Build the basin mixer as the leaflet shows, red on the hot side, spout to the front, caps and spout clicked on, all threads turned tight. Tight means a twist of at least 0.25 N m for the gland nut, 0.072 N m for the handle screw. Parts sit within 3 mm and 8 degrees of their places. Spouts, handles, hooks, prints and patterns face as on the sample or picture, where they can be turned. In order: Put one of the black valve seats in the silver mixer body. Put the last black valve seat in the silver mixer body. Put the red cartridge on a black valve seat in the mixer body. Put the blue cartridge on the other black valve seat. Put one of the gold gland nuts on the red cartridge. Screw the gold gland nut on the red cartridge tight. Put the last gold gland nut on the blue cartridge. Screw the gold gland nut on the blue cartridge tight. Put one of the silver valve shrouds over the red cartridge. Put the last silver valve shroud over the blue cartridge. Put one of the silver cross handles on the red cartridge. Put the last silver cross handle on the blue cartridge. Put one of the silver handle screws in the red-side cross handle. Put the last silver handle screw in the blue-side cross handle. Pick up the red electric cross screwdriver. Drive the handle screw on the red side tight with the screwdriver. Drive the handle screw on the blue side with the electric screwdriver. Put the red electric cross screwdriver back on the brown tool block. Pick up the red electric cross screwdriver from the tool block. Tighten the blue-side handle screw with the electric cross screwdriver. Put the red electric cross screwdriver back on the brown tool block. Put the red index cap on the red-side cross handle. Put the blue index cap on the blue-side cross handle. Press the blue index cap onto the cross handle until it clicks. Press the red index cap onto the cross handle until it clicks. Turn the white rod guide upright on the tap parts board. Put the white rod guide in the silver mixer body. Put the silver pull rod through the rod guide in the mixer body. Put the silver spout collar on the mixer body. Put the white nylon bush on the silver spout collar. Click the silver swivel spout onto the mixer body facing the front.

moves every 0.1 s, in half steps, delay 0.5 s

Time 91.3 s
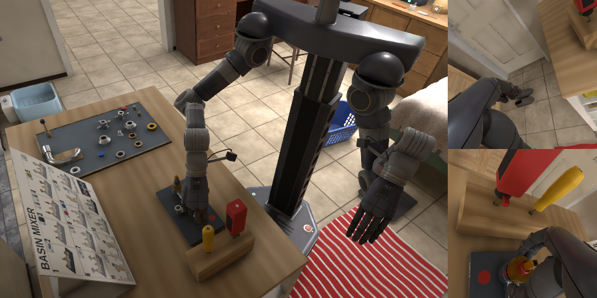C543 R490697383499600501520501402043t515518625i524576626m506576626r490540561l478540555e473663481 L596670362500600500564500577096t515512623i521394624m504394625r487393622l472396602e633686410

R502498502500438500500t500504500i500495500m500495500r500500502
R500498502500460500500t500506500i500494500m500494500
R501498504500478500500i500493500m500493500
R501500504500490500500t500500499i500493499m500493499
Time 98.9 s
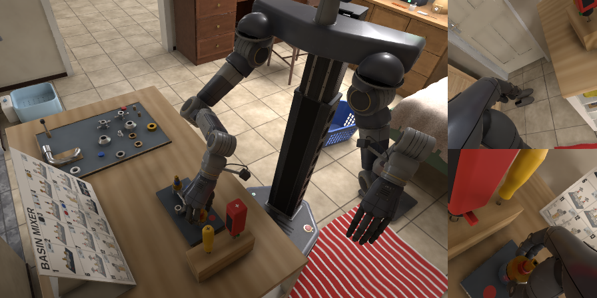C543 R490697382500600501448501414039t517520624i524574626m505575625r490543556l478541551e481669475 L596670362500600500564500577096t515512623i521394624m504394625r487393622l472396602e633686410

R500498500500402500500r500500503l500500502
R500498500500402500500r500500502l501500502
R500496502500402498500r500500502l501499502e507444421
R502496502500416498500i499500499r500500502l500500502
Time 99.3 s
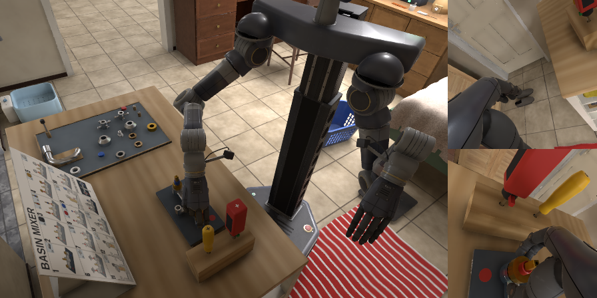C543 R490697383500600501520501402042t516518624i524576626m506575625r490540558l479540553e474665482 L596670362500600500564500577096t515512623i521394624m504394625r487393622l472396602e633686410

R502496502498436498500t500503500i499495499m500497500r500500503l500500502
R501498504498458500500t500505500i500494500m500495500
R499500504500476500500t500505500i500496500m500495500
R500500502500488500500t500499500i500496500m500495500
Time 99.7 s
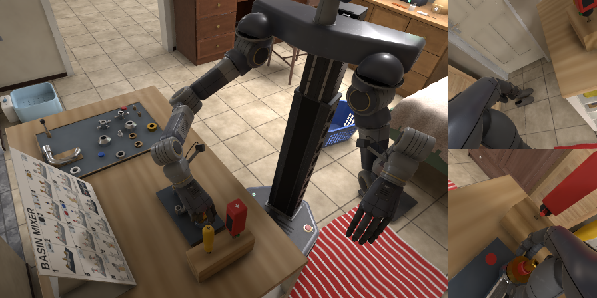C543 R489697382500600501585501448042t515518624i524576626m506575625r490540563l479539557e473654468 L596670361500600500564500577096t515512623i521394624m504394625r487393622l472396602e633686410

Ri500495500m500500499
Rt499499500m500501500
R499500504500502500500t500505499i500500499m500498499
R499500504500516500500t500513498i499496499m500493499r500500498l500500498
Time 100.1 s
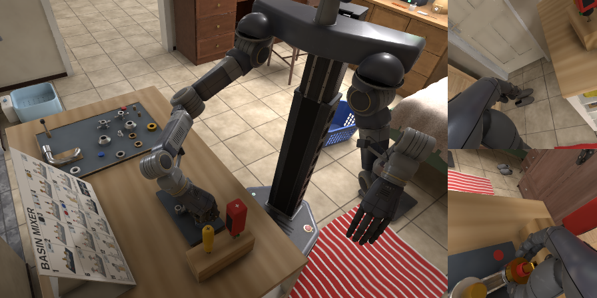C543 R489697382500600500598500480035t516521625i524570625m506571625r490540566l478539559e476647458 L596670361500600500564500577096t515512623i521394624m504394625r487393622l472396602e633686410

R498500502500536502500t501515497i499494498m500492498r500500497l501500497
R498500502500562502500e477534561
R499500504500584500500t501515497i499493498m499492497r500500497l501501497
R499500504500596500500t501517496i499492498m499490497r500500497
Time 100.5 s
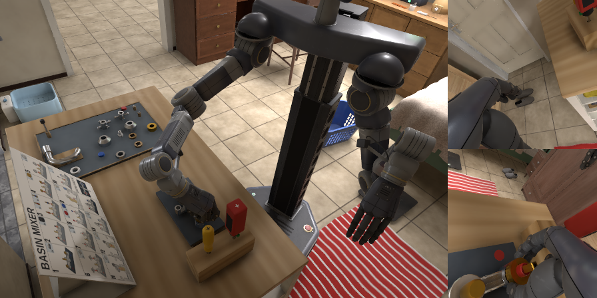C543 R490696382500600500598500482036t515519625i524568626m506571625r490540566l478539559e477647458 L596670361500600500564500577096t515512623i521394624m504394625r487393622l472396602e633686410

R499500504500600500500t502519496i498491498m499489497l500501498
R499500504498600500500t503520495i498490497m500488496r500500497l500500498e499532558
R499500504498598502500l500500498
R499500504500596502500i499489497m500487496r500501497l500501498
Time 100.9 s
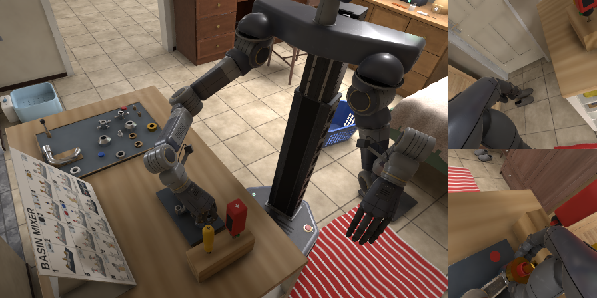C543 R489697382500600501582501442032t515522624i524568625m507570625r490540563l479539556e472654470 L596670361500600500564500577096t515512623i521394624m504394625r487393622l472396602e633686410

R499500504500598500500l500501498
R501500504500600500500
R501500504502602502500r499501498l500501499
R501500506502594502500e532504442
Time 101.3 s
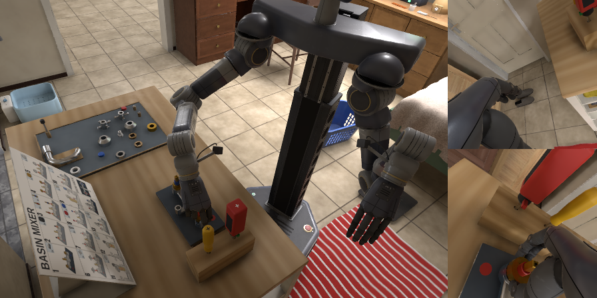C543 R490697382500600500522500402032t515523624i524569625m506571625r491540559l479540553e472662482 L596670361500600500564500577096t515512623i521394624m504394625r487393622l472396602e633686410

R501498506500576502500
R501498506500552502500
R501498506502524502500
hold
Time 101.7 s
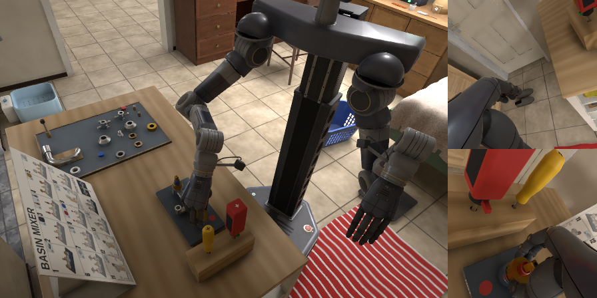C543 R489697382501600500451500413032t515523624i524569625m507571625r490541557l478541551e479667477 L596670361500600500564500577096t515512623i521394624m504394625r487393622l472396602e633686410

hold
Rt501510498i499494499m499493498r500501500
R501498506502496500500t500501500i500499500m500499500r500500499
R501498506502480500500t500499500i500501500m500501500r500499500
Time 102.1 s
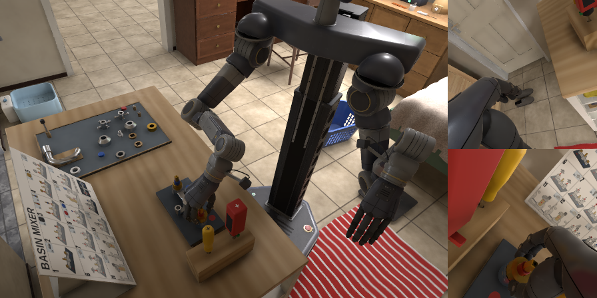C543 R489697382500600499421500439032t516523624i524569625m507571626r490542556l478542551e483667470 L596670361500600500564500577096t515512623i521394624m504394625r487393622l472396602e633686410

R501500506500460500500t500497500i500502500m500502500r500499500
R501500506500436500500t499496500i500503500m500503500e471498545
R501500504502414500500m500503500r500501500
R499500504502402500500
R498500502500400500500
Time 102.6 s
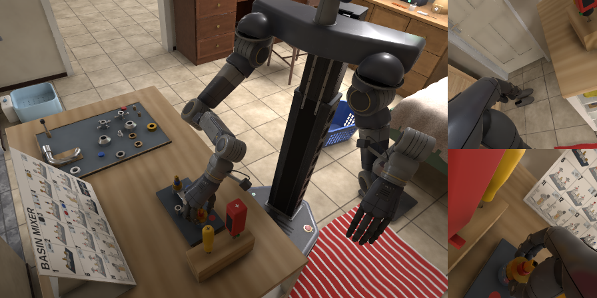C543 R489697382500600500421500438033t516523624i524570625m506572626r490542556l478542551e483667470 L596670361500600500564500577096t515512623i521394624m504394625r487393622l472396602e633686410

R498500502498400498500i500501500
R498498502500402498500r500500501l500500501
R498498502500402498500i499501500r500499502l501498503
R500498500500402498500m500500499r500498506l501497504
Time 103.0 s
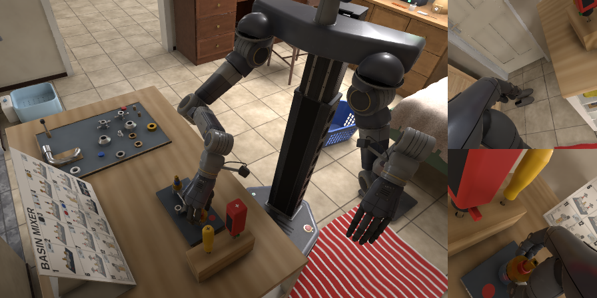C543 R490697382500600501456501410041t516519624i525574626m506575626r490541556l478542551e478667478 L596670362500600500564500577096t515512623i521394624m504394625r487393622l472396602e633686410

R500498500498402498500r500499504l500499503e502456434
R500496502498402500500r500500503l500499502
R500496502498416500500r500500502l500500502
R502498502500436498500t500503500i500497500m500498500r500500505l501499504
